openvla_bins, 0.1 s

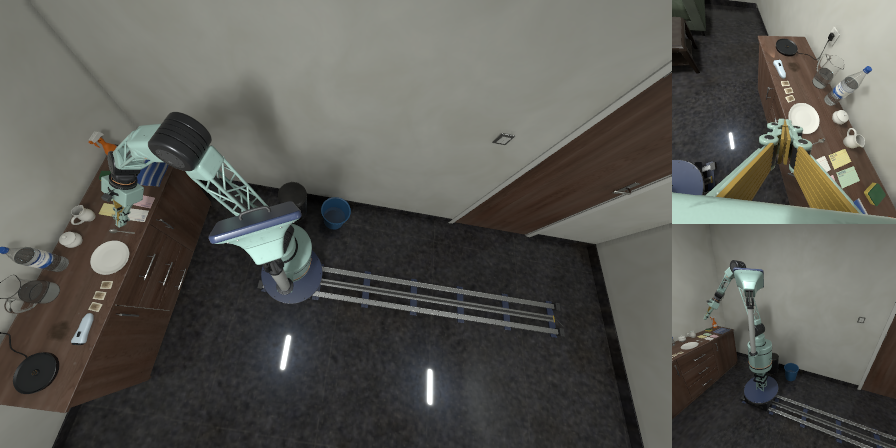R -973 -10 1192, -50 66 57, -81 -59 -3, 0. Base. Camera 1627, 10 -36 -93

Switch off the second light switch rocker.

128 128 128 128 128 128 2 119 128 120
